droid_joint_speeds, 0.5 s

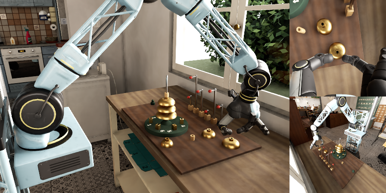R joints 10 40 -14 96 35 50 -27, 748 -160 74, 10 28 -96, 95 -30 1, 23, tips 0 -25 158, 30 125 157, 0 22 160, -30 125 157. Torso joints 421. Base. Camera 41 -703 529, 45 83 -33, 88 -48 -2

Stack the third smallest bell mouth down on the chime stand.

[-0.04, 0.00, -0.03, -0.01, -0.05, 0.01, 0.05, 0.85, 0.000, 0.002, 0.000, 0.000, 0.000, 0.000, 0.000, 0.000, 0.000, 0.000, 0.000, 0.000, 0.000, 0.000, 0.000, 0.000]
